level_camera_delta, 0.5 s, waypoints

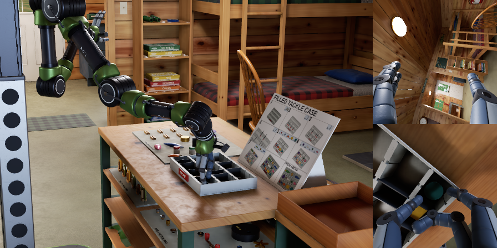R 70 670 1795, 0 100 -2, -42 -2 -91, 20, tips 0 -32 145, 12 31 146, -12 -22 97. L -420 285 2960, 35 -29 89, 10 96 27, 126, tips 0 75 145, 12 -74 147, -12 -74 147. Base. Camera 718, 0 26 97, 100 -1 0

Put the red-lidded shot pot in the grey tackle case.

R486472549500501500501t500500500i500500500m500500500 L500500500i500500500m500500500 B500500500
